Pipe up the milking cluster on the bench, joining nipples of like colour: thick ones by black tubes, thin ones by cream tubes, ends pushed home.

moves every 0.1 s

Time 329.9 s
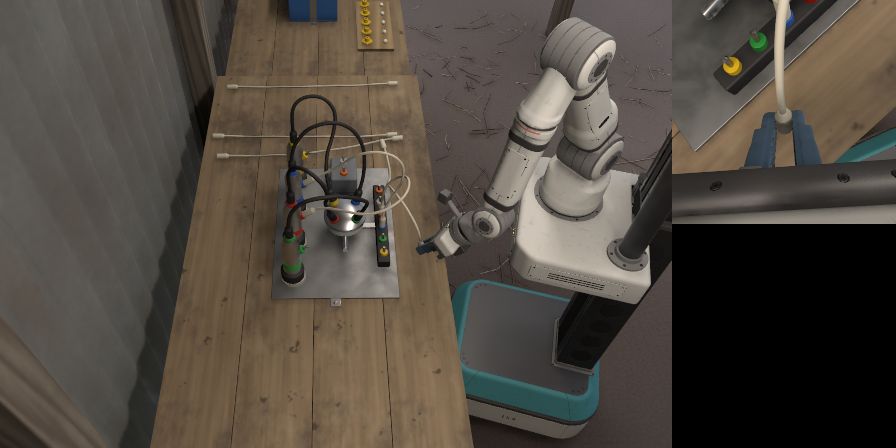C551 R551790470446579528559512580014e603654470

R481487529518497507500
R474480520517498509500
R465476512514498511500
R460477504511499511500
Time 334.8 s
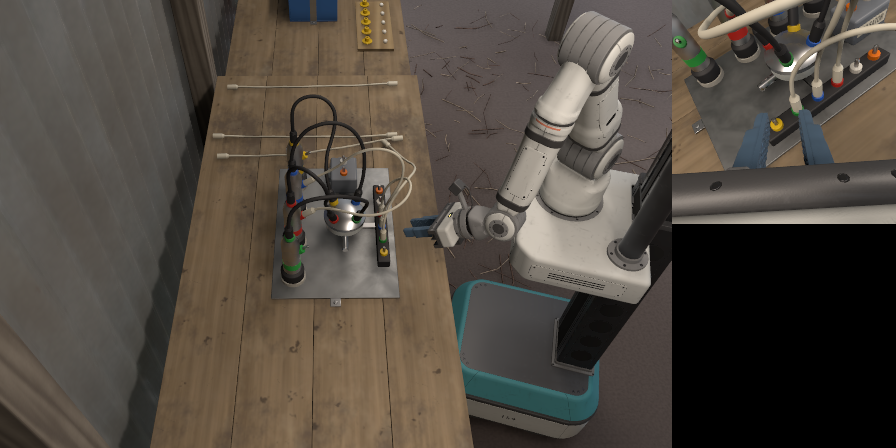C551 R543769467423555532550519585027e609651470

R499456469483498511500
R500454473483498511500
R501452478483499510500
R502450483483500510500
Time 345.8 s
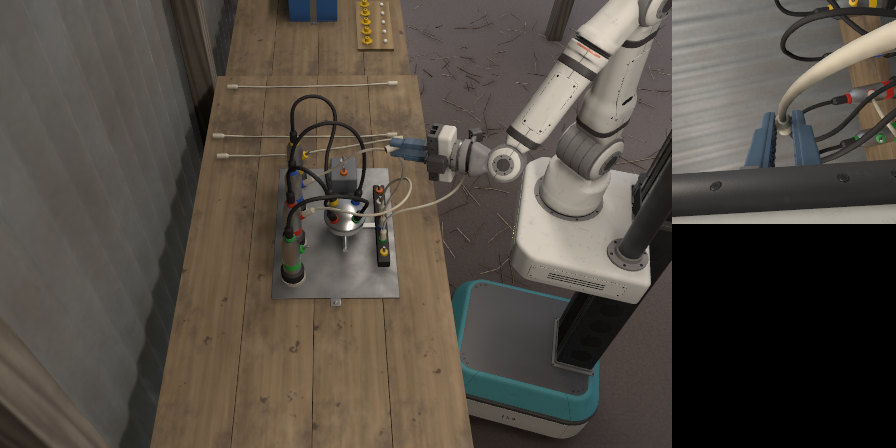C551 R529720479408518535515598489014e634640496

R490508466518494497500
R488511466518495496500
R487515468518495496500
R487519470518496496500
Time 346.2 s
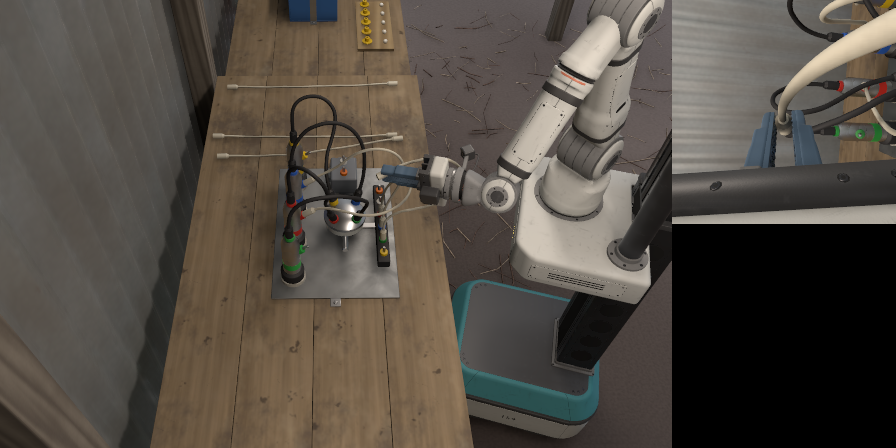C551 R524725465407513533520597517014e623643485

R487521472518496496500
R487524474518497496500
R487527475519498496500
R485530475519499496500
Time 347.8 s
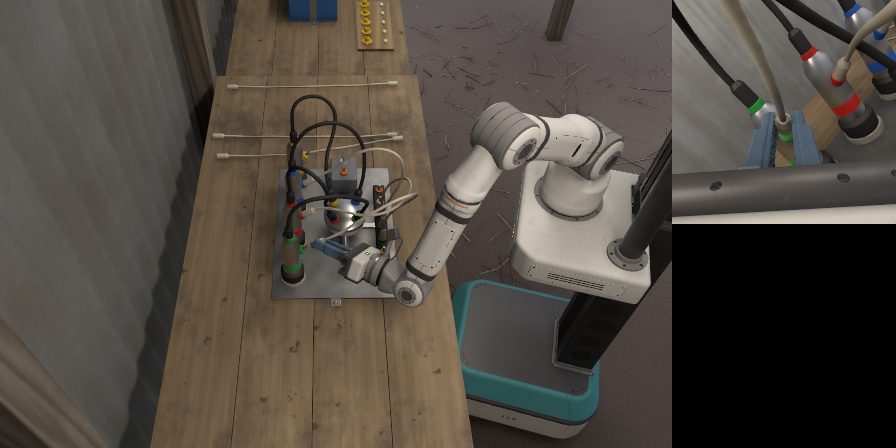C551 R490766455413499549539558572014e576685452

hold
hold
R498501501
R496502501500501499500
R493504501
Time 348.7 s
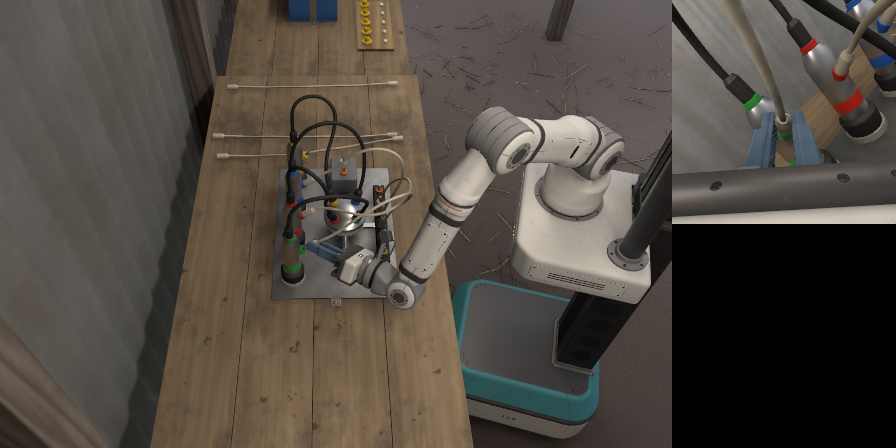C551 R487769455413500550541557571014e574688452

R484511499
R483512499
R480514500
hold
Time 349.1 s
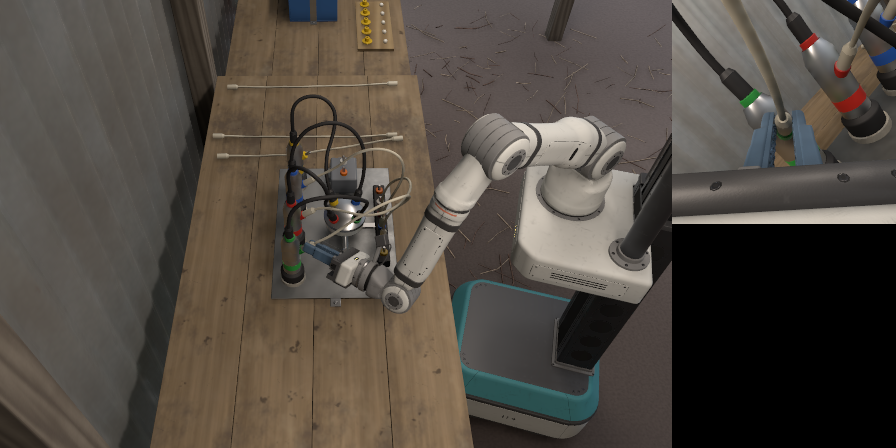C551 R485770455414497551540558571014e572692452

R496503499500500499500
hold
hold
hold
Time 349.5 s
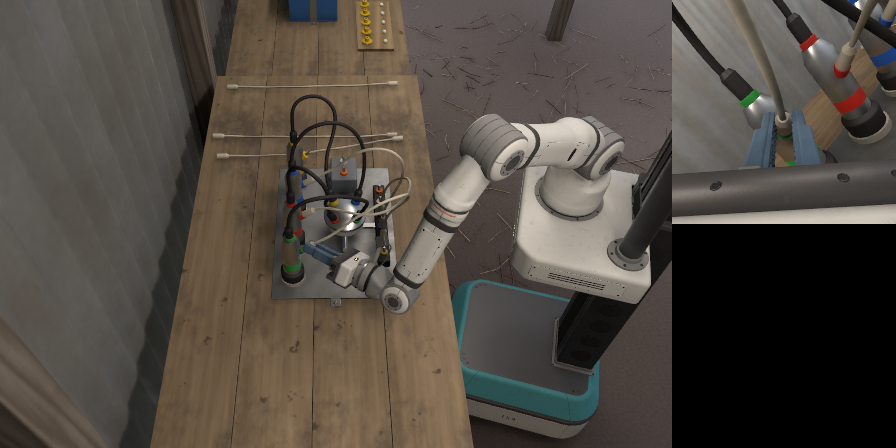C551 R485770455414497551540558571014e572692452

hold
R496503500
R497502500
R498502500
R499501500
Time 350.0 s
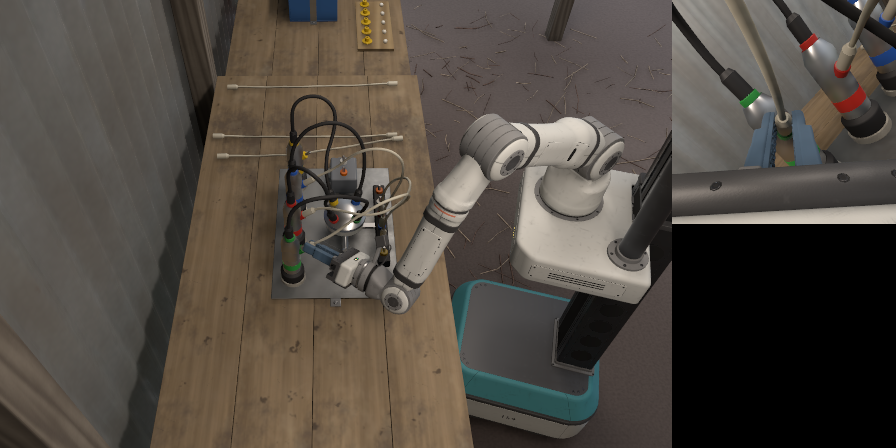C551 R485770455414497551540558571014e572691452

R500500500
R500500501500500499510
R500500500500500500508
hold
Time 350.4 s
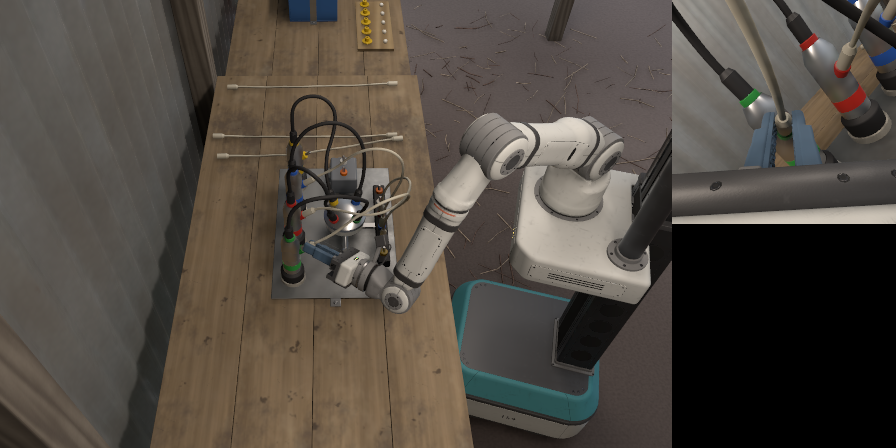C551 R485770455414497551540558571015e572691452

hold
hold
hold
R510501494
R520500486500500500510
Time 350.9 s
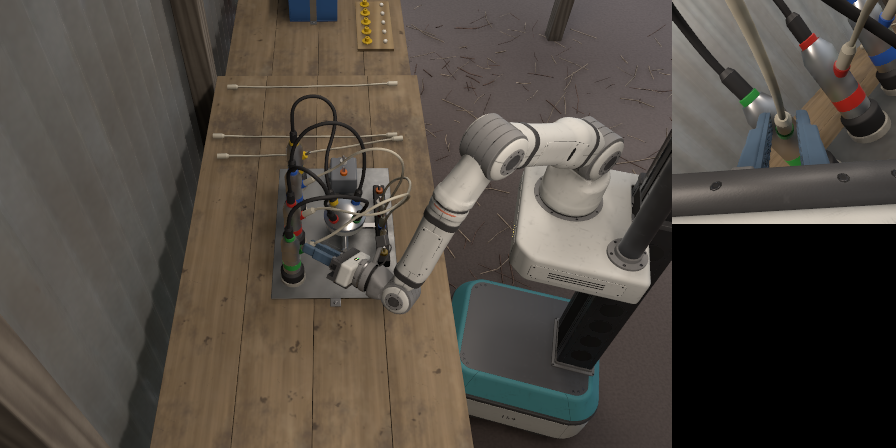C551 R486771455414498551541558571022e573691451

R527489477
R530477474500498499500
R531469473499492496500
R529465474499487493500
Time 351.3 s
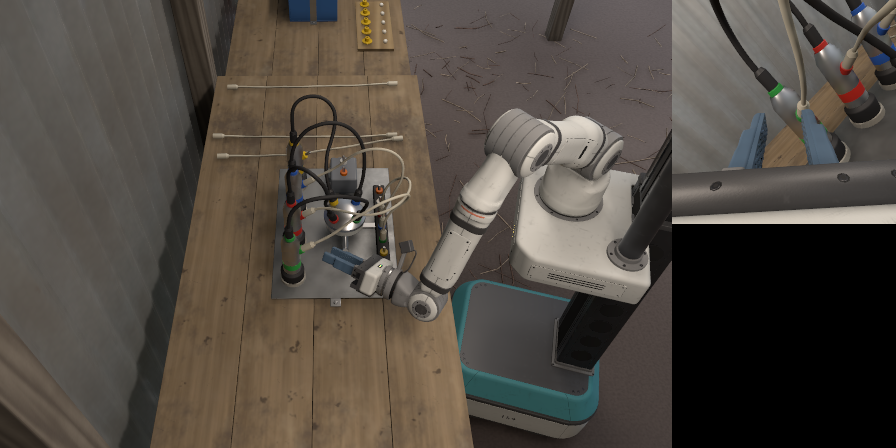C551 R498763444411500546538557573032e584682447

R527461478498484492500
R525458482497483493500
R521453489496483494500
R518451496495484494500
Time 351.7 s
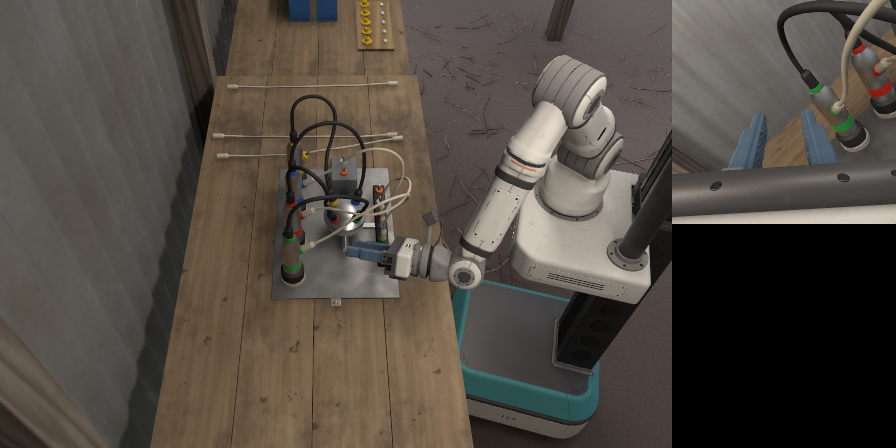C551 R509745436403511523525557579032e601660458

R514450505495485495500
R512450512495486495500
R511456523497488495500
R511463533499490495500
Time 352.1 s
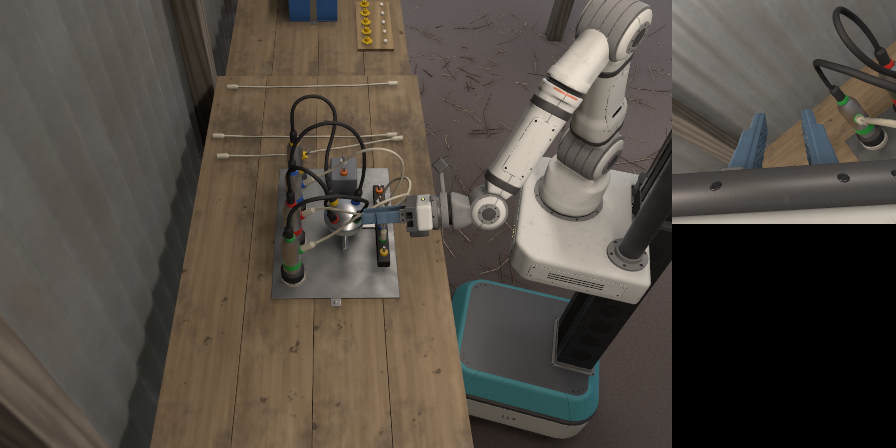C551 R515724441402519502513560579032e620644481

R511475543501491494500
R511485549503493492500
R511494552504495490500
R510500553506496489500
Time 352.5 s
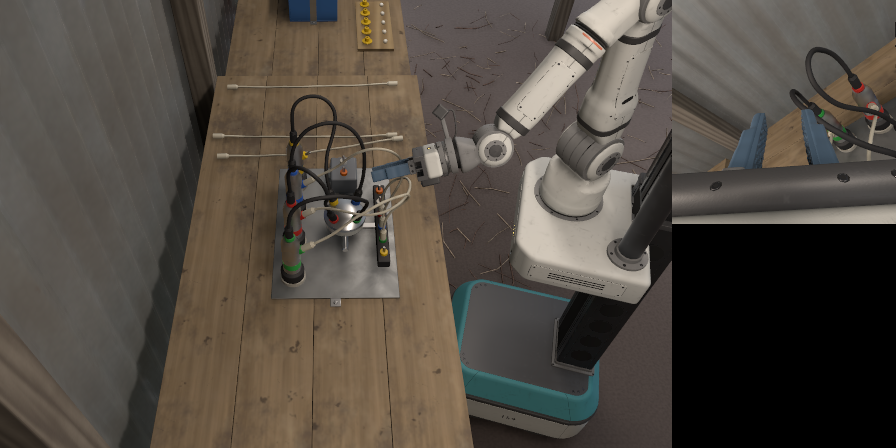C551 R520716461405530492510556582032e638639499

R510504555507497488500
R510505556508498487500
R510506556509499486500
R510506556510499485500
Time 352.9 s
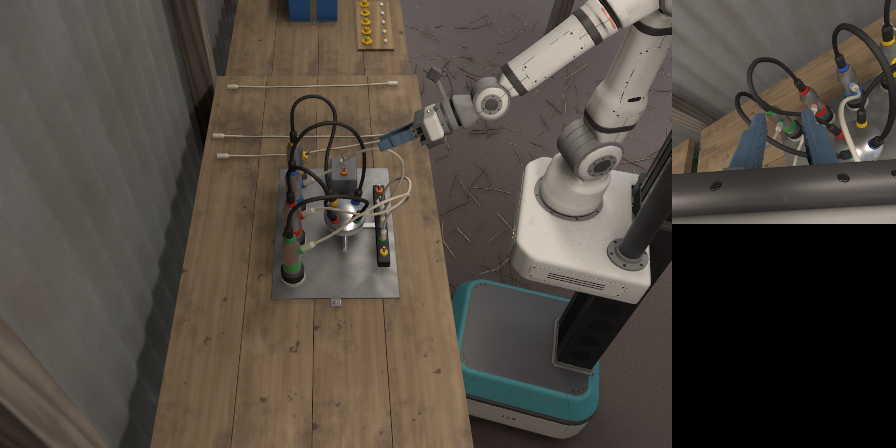C551 R524718482411545492515545588032e652639504

R509506557511499484500
R509506557510499484500
R509507558508498483500
R509507558506498483500
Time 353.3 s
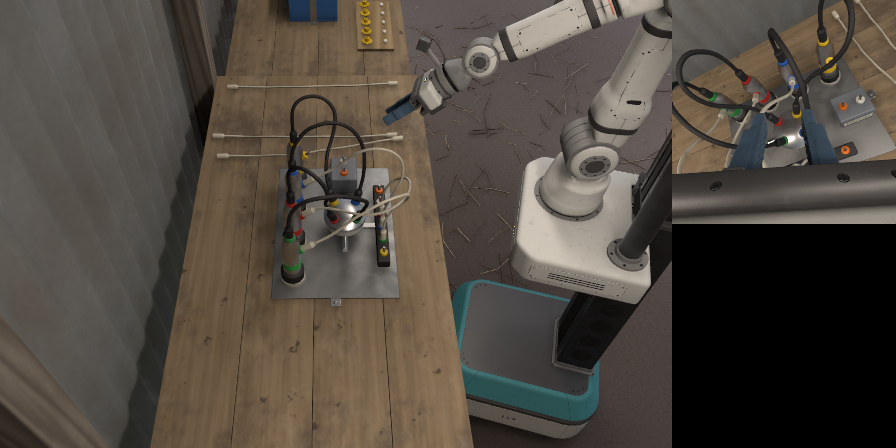C551 R529720508426567498521526594032e655640501

R509508554506498482500
R508509550506498481500
R507512545504498481500
R506514541503498481500
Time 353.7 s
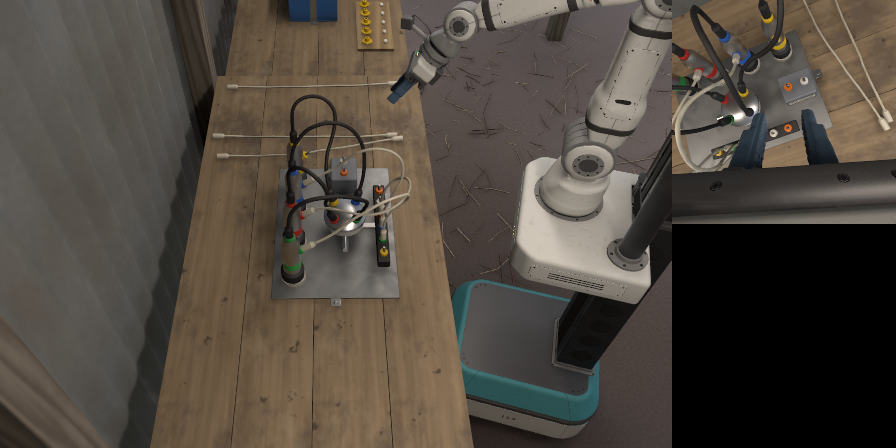C551 R533724530447585501523513596032e646639502

R505517536503497481500
R504520533502497481500
R504522529501497481500
R504524527501497481500
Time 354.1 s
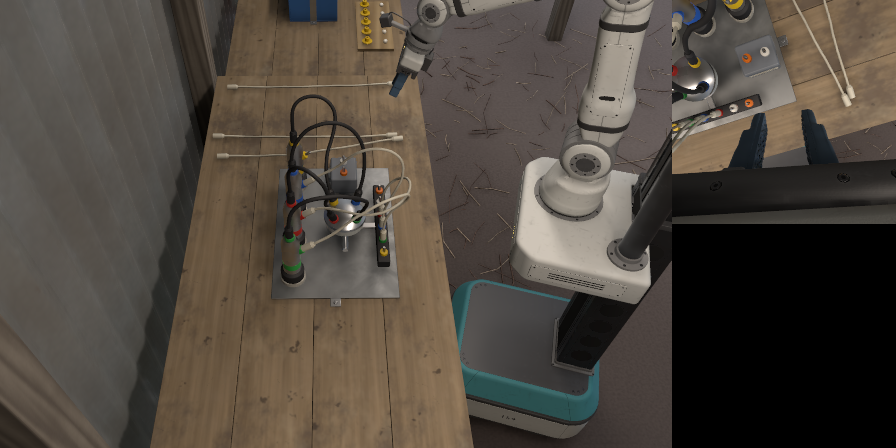C551 R535732544472596502521504598032e630640509

R504525524501496481500
R503526521500496481500
R503527519499495481500
R503528518499495481500
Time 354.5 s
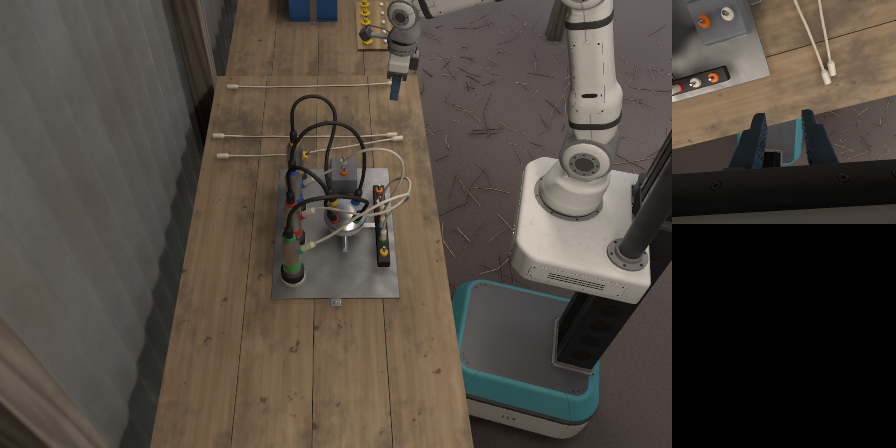C551 R537743554500600501515499599032e613645517

R503529517499495481500
R503530517500495481500
R503531518500496482500
R503532518499496482500
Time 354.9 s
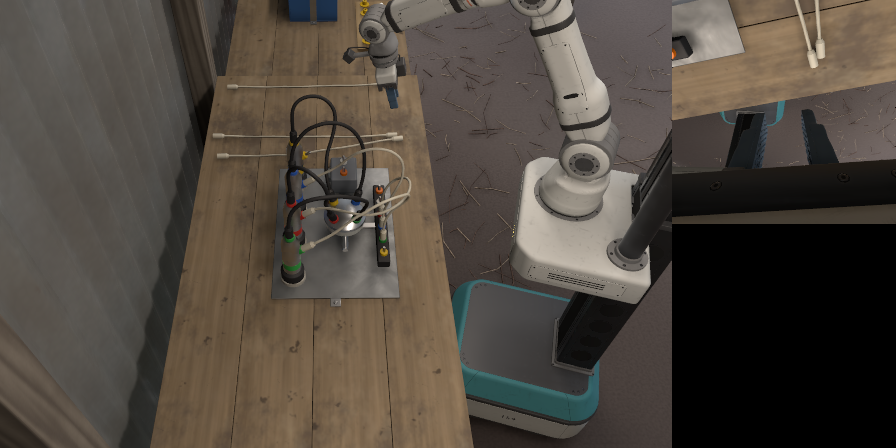C551 R538754560524597501508497600032e595655526

R503533519499496481500
R503534520499496481500
R503537522499496481500
R504539523499497481500
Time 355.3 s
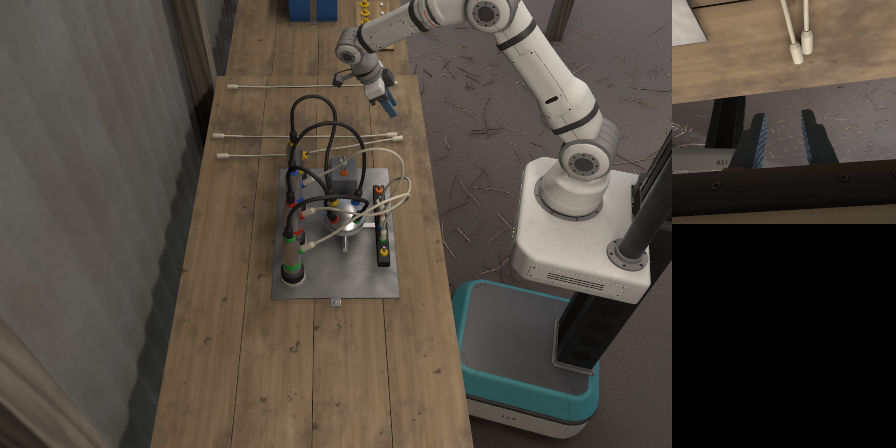C551 R539770570553585501501498600032e578671535

R503539522499498483500
R503536519499498486500
R502531513499498491500
R502525508500499494500
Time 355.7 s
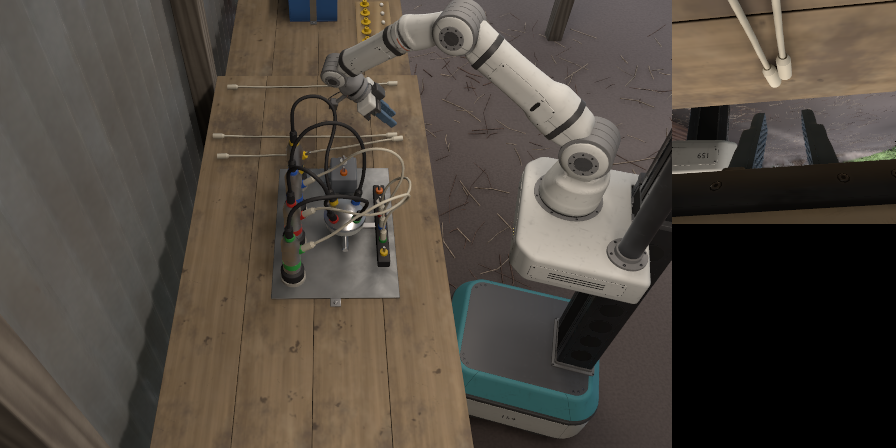C551 R540786578570572501498500600032e567690543

R501514503
hold
hold
hold
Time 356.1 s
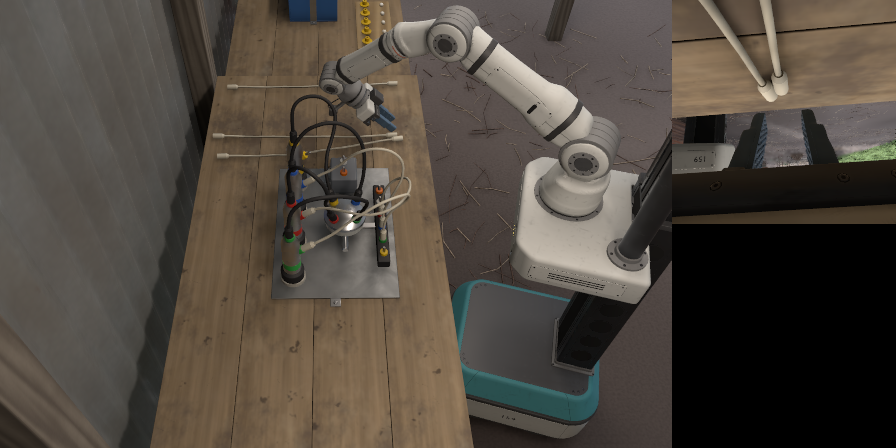C551 R541790579571570502498500600032e565694544

R501509500500499500500
R501517499
R501518499500499500500
R501514500
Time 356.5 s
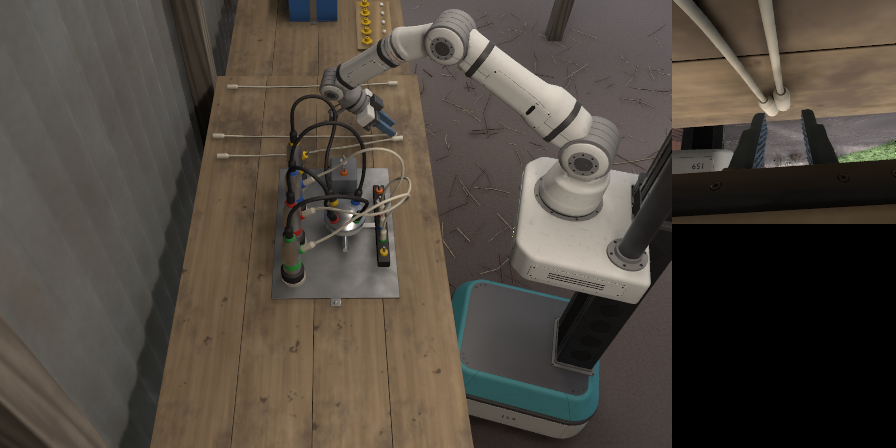C551 R541795579572570502497500600032e563696544

R501512500
R500511500
R501509500
R503507500500500500468
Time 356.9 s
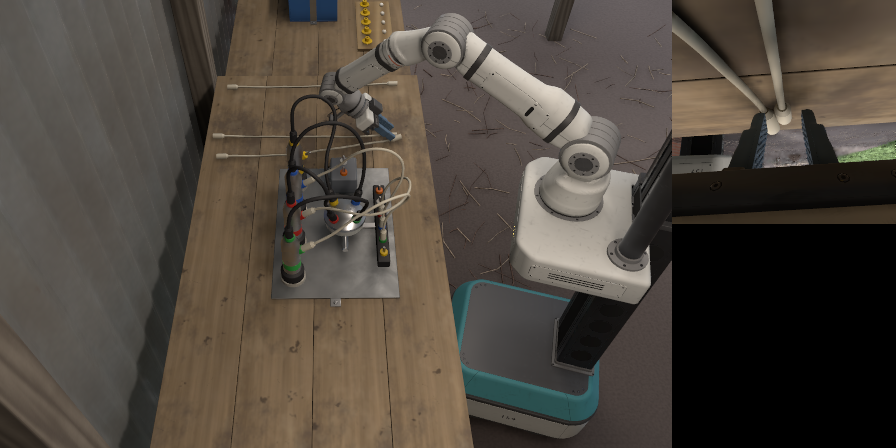C551 R540798579571570502497500600032e562699544

hold
hold
hold
hold
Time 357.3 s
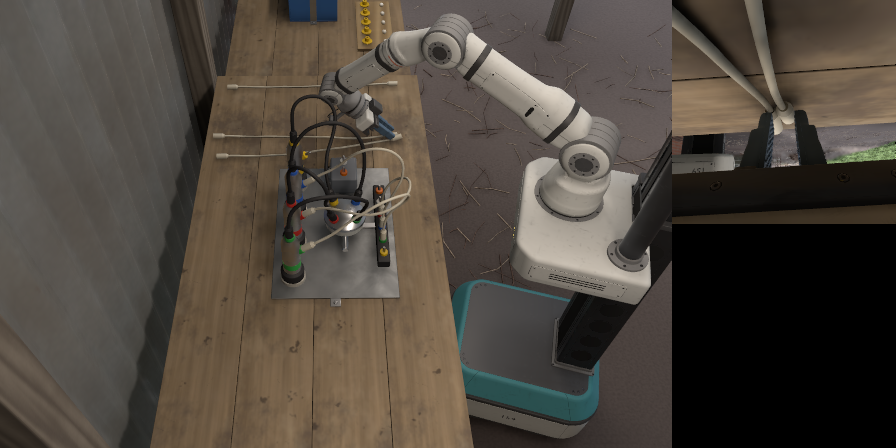C551 R540798578572570502497501600015e562699544

R503507502
hold
hold
hold
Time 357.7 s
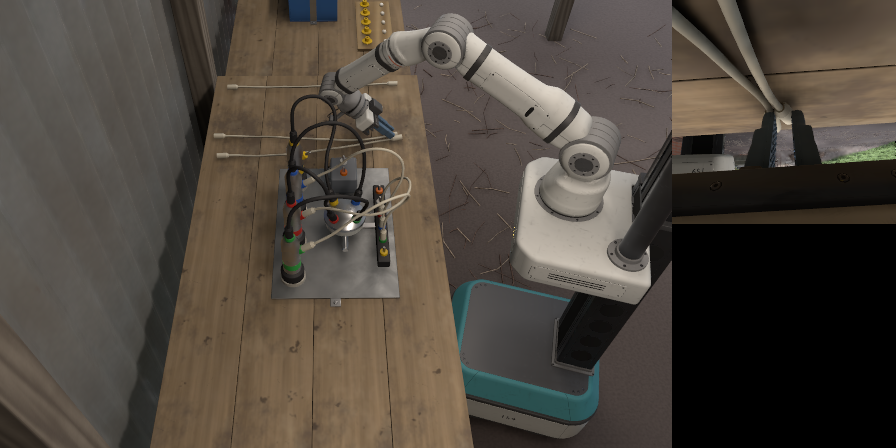C551 R540798578572570502497500600014e562699544

hold
hold
hold
hold
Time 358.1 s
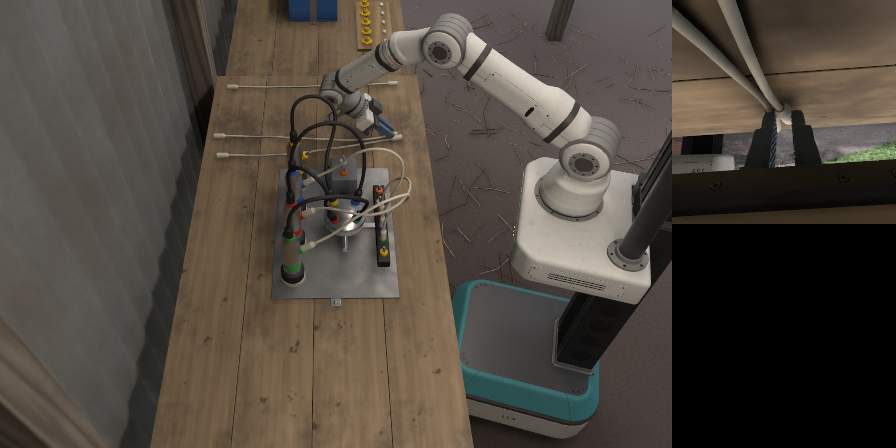C551 R540798578572570502497500600014e562699544

hold
hold
R503503504
R503500507
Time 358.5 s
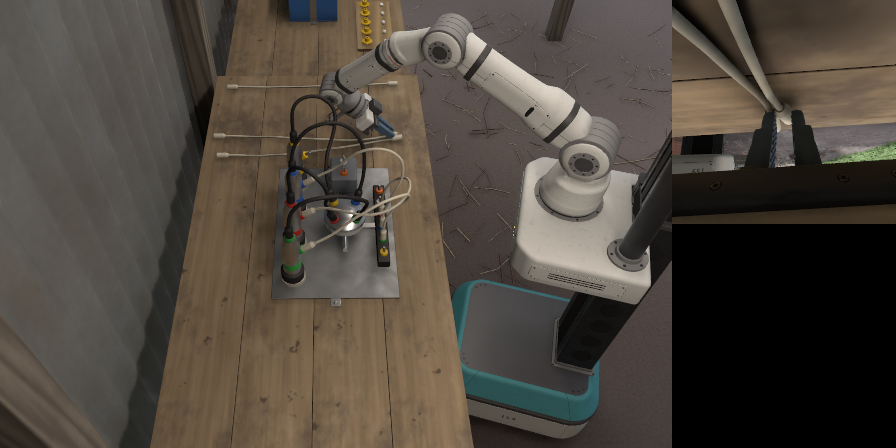C551 R540798578571570502497500600013e563699544

R502500512
R501500515
R501501516
R500502514500500500520
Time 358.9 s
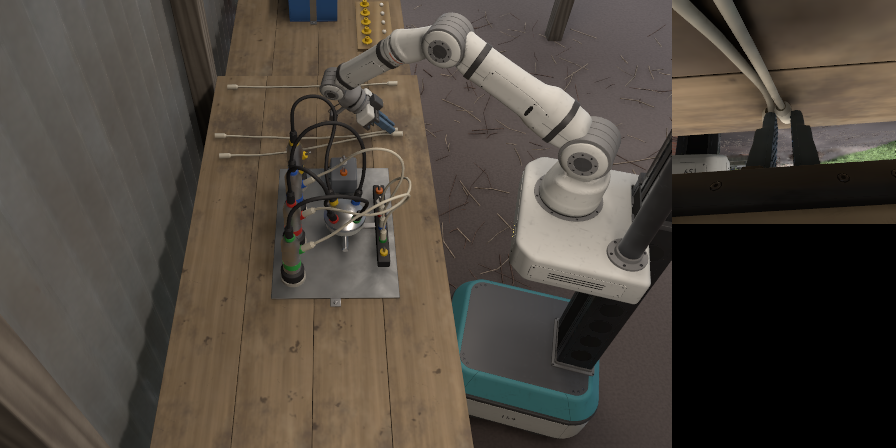C551 R541797584571570502497500600012e563700547

R500502509
hold
hold
hold
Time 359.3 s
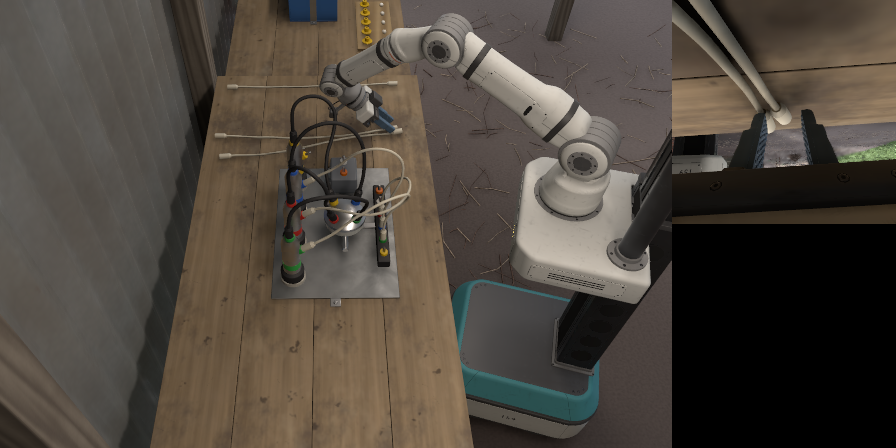C551 R541798586571570502497500600032e563701548

R501501499
R501500499
R501493499
R500485499
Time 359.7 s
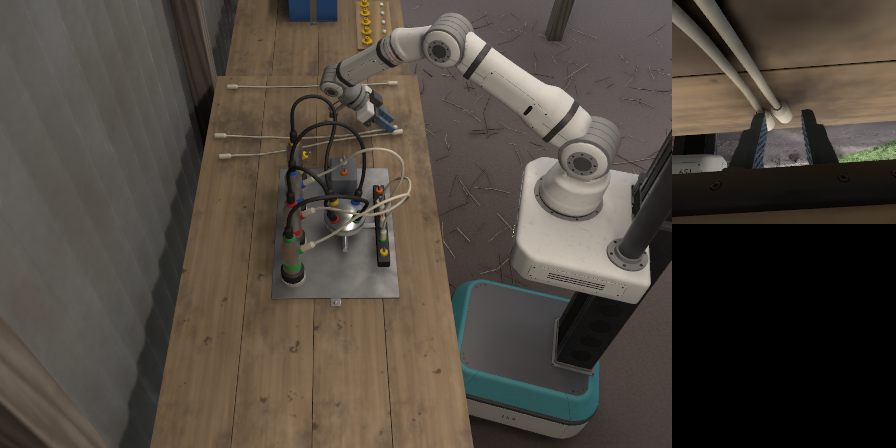C551 R541797586571570502497500600032e564700548

R500480500
R500481500
R500488500
hold
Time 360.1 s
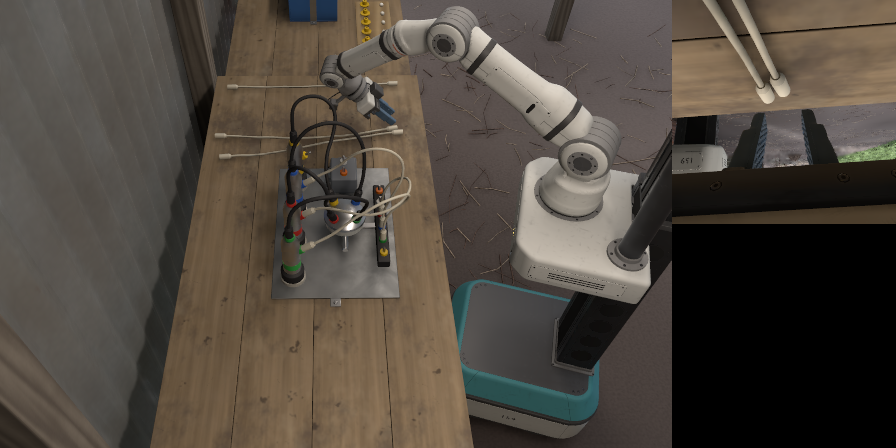C551 R541790586571570502497500600032e565696547

hold
hold
R500492513
R500484528
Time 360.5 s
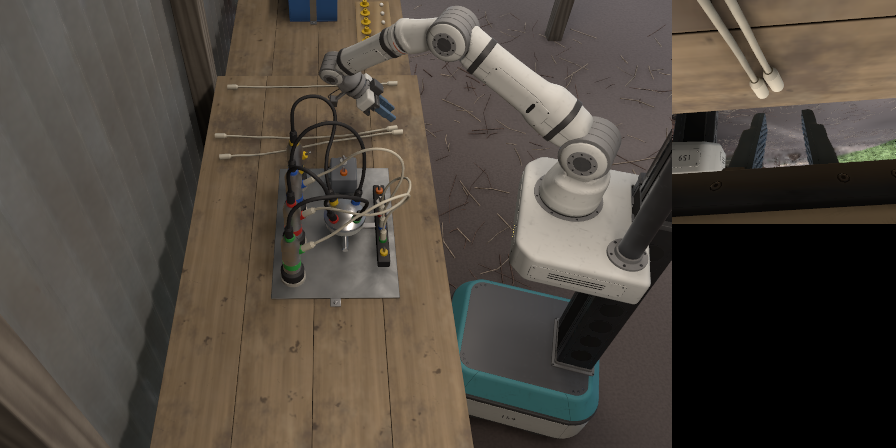C551 R541787590571570502497500600032e566696548

R500480541500500501500
R500481548500500502500
R502484552500499506500
R504490555500499510500
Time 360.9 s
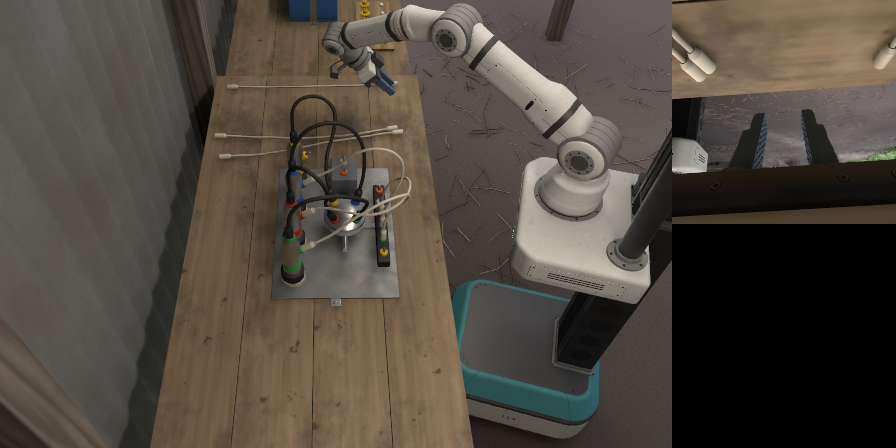C551 R541780610567574502496500600032e569700556

R506496556500499513500
R506503555500500514500
R505511550500500514500
R504517542500499512500
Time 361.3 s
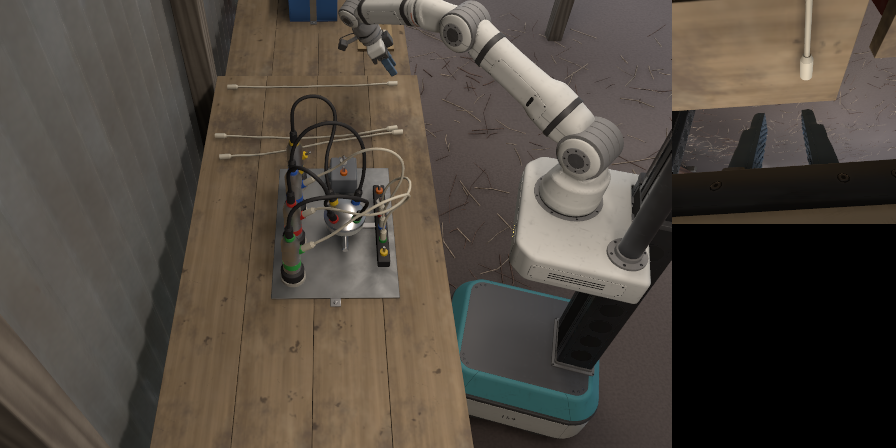C551 R543782633551586502496500600032e576705568

R502523527500499508500
R500525513
R499516504
R500506501
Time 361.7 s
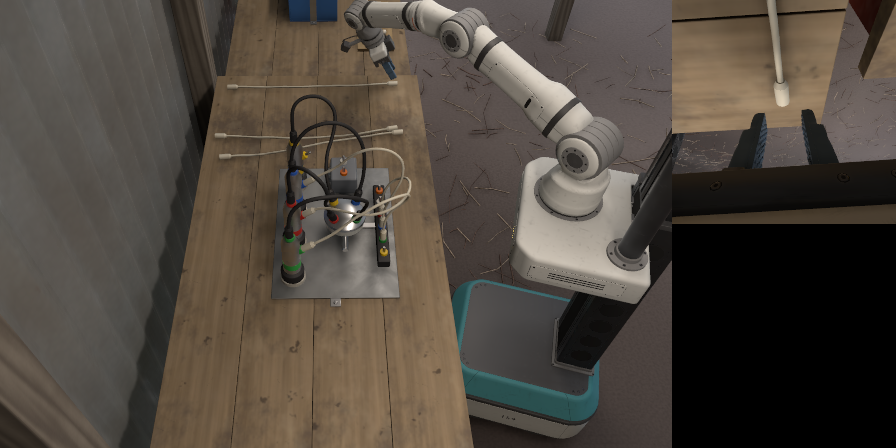C551 R544790638547588502496500600032e578712572

R500499500500500501500
hold
hold
R501509499
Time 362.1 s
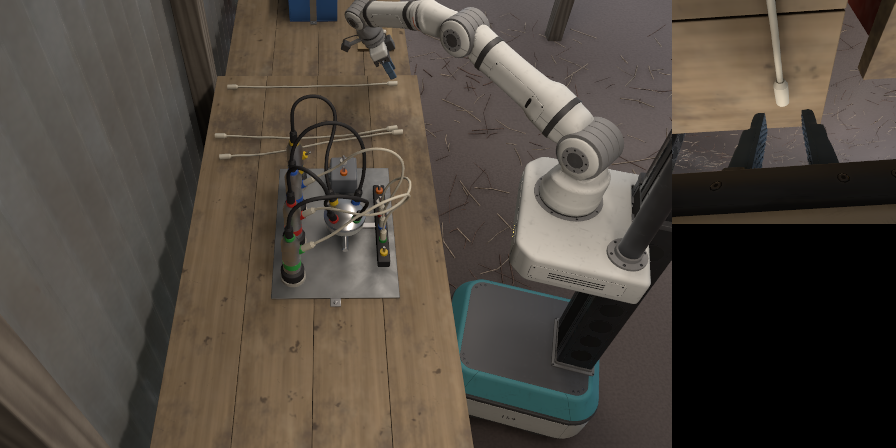C551 R544790638546589502496500600032e578712572

R502517499
R501519500
R501515500
R501512499
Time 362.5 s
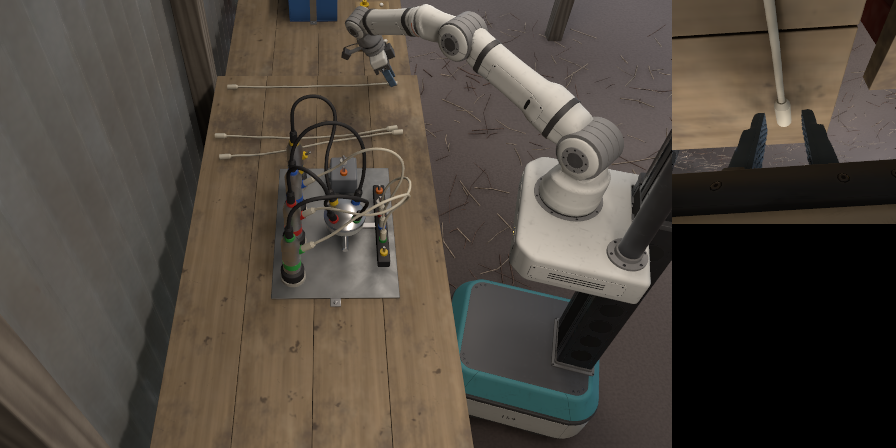C551 R544798638546589502496500600032e577715573

R500510500
R500507500
hold
hold
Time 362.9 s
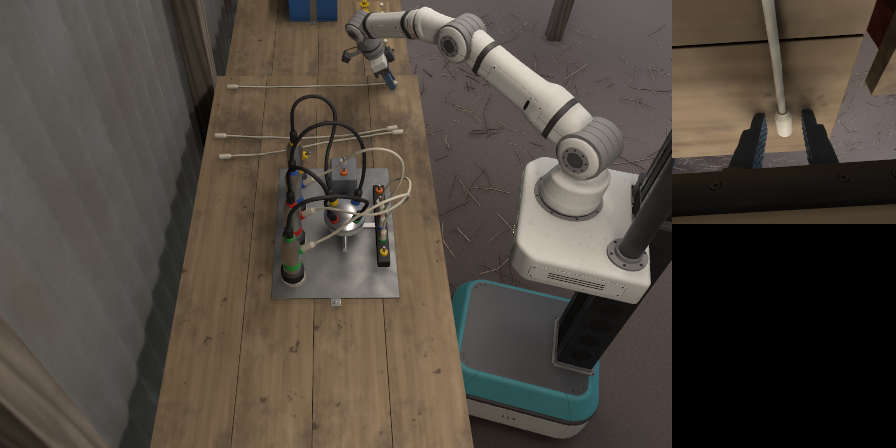C551 R544800638546589502496500600032e577716573

R500500500500500500468
hold
hold
hold
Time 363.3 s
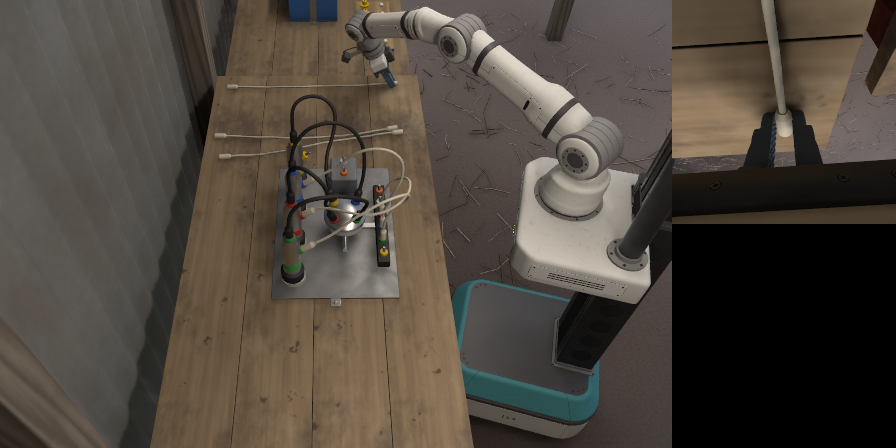C551 R544800638546589502496500600014e577716573

hold
hold
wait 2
R499488497
R498476492501501501500
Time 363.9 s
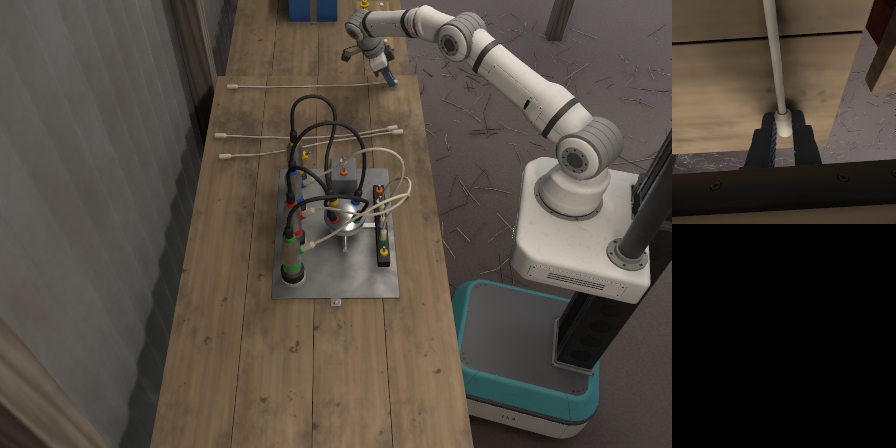C551 R544799638546589502496500600014e577715573

R493470478502502503500
R488472464502504505500
R485473455503506506500
R485474452503507507500
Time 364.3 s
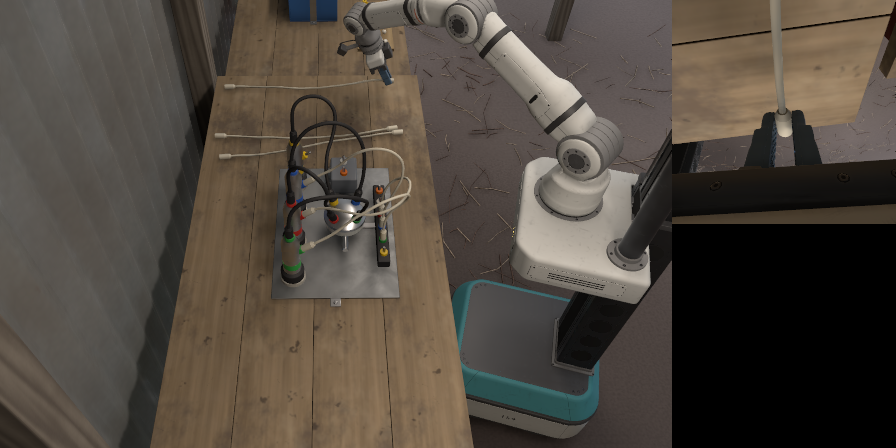C551 R539785622539592503503495600014e578696564

R487477449502509508500
R490480447501511508500
R493483445500513507500
R496485445500515506500
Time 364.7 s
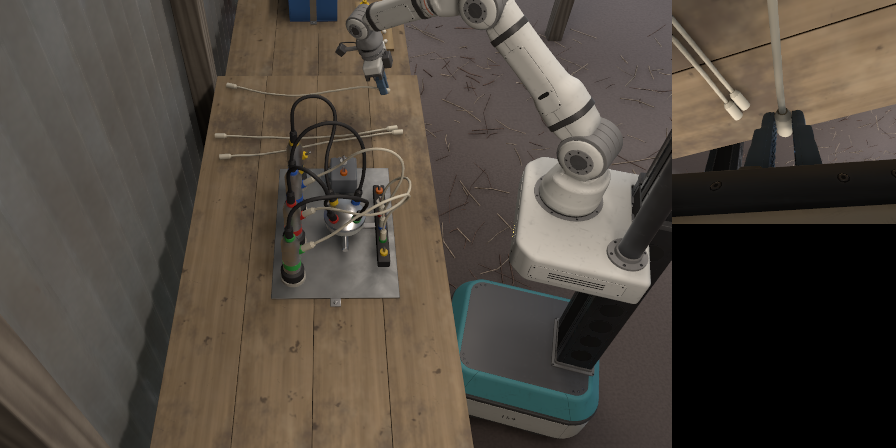C551 R535777599529596500520494598014e581678551

R499488444500517506500
R501491444500519506500
R503493444500519506500
R506494446501519505500
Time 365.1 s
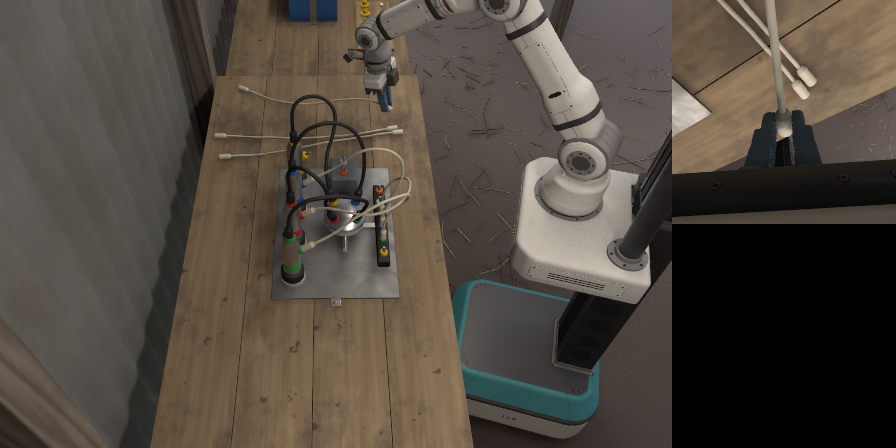C551 R535774575520598494546496589014e587665539

R509494446502519504500
R511494447503519504500
R514495448504518504500
R517495448506516504500
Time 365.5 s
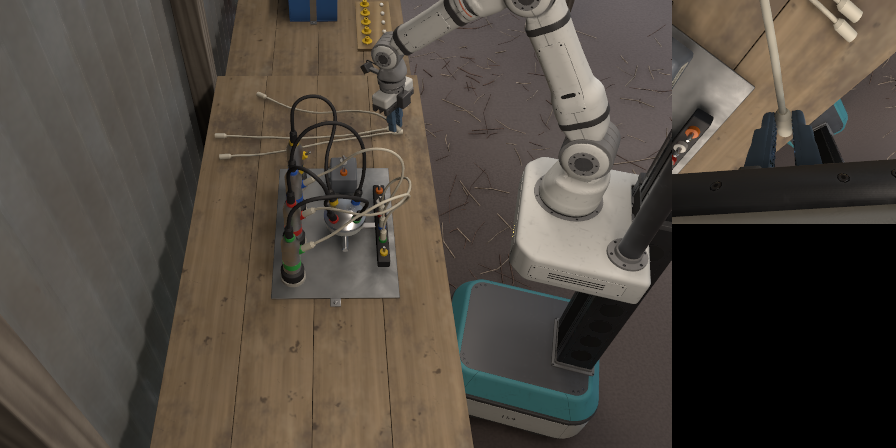C551 R541772553513599495568495573014e596655527

R520495449509514505500
R522495451511512505500
R524496453512510506500
R524497455513507507500
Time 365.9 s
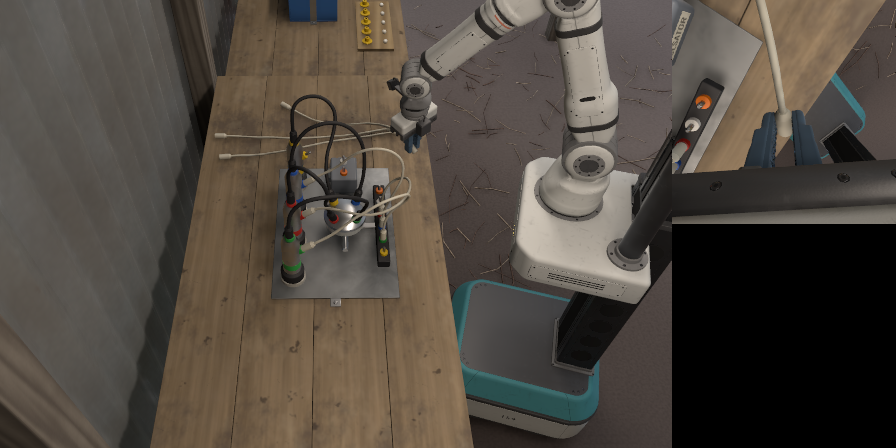C551 R550770532505599511580489559014e608646512

R524497458514505507500
R523496461515503507500
R521497463514502508500
R520497464514501508500
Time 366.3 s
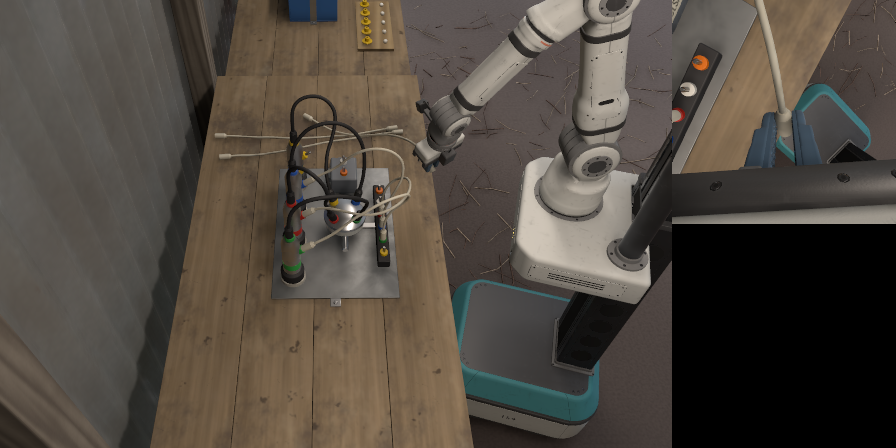C551 R560769515494594533583486554014e620642502

R518496465514500508500
R514496464515500509500
R511496462514500510500
R510497460514499510500
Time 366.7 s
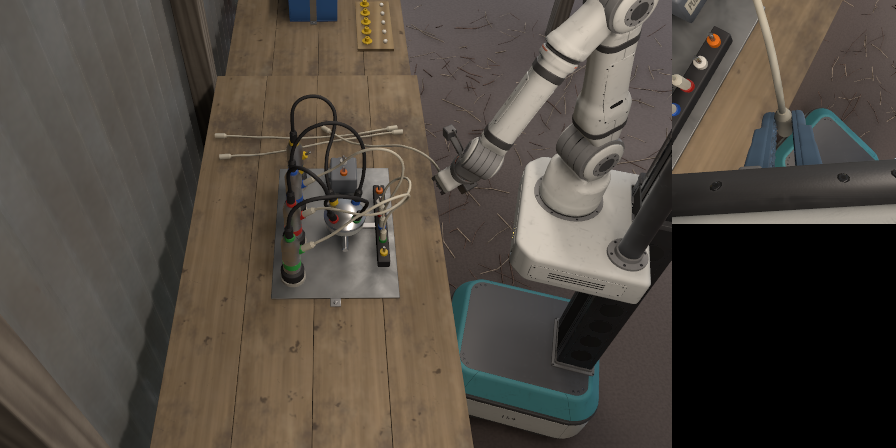C551 R566767499482583552585486551014e623642493

R511500460514499510500
R508504460514499511500
R491507461513500511500
R471508463513500512500
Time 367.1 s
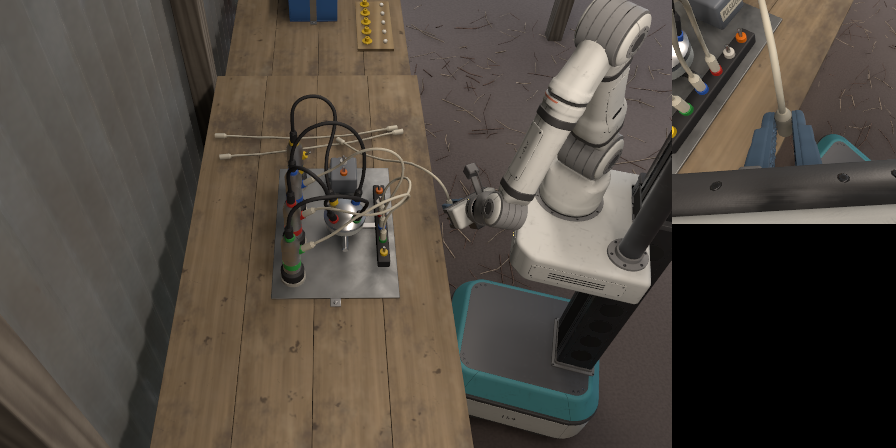C551 R565769482469567568586489550014e616647476

R456510470512501511500
R450511477510501511500
R447511483508502510500
R447511485507502509500
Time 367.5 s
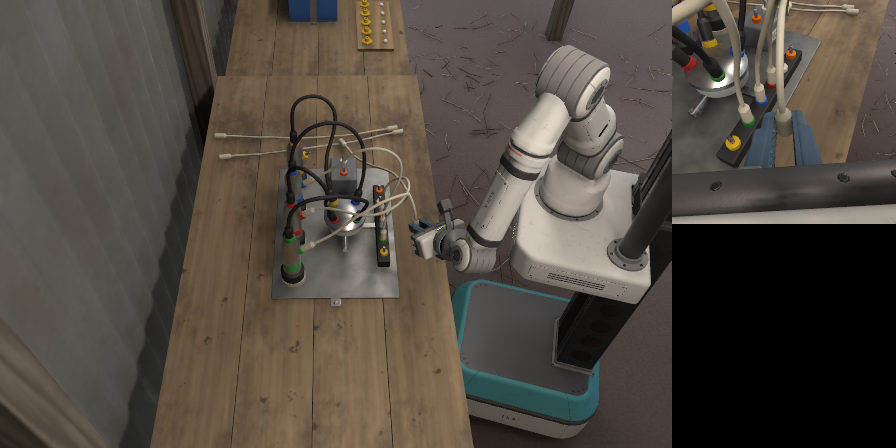C551 R544773473462551577589496546014e600660459

R452512487505502507500
R460513489504502506500
R475517494502501504500
R488520498
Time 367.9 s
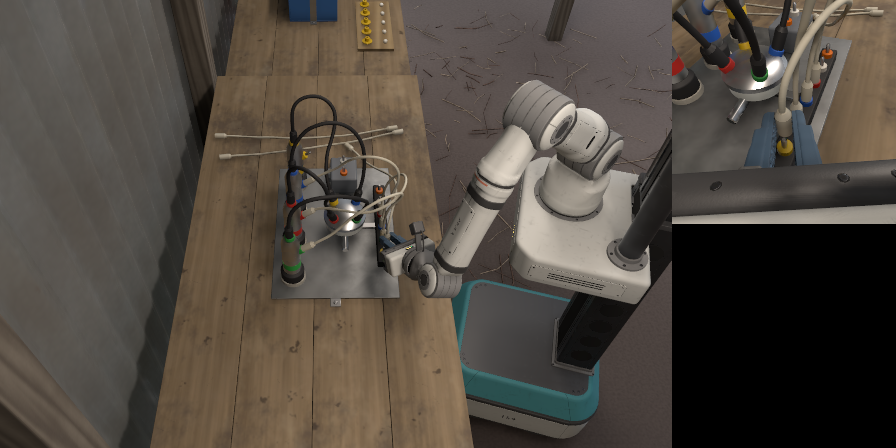C551 R530779469461544581590500543014e588673452

R497514500
R499505500500500500500
R500500500
hold
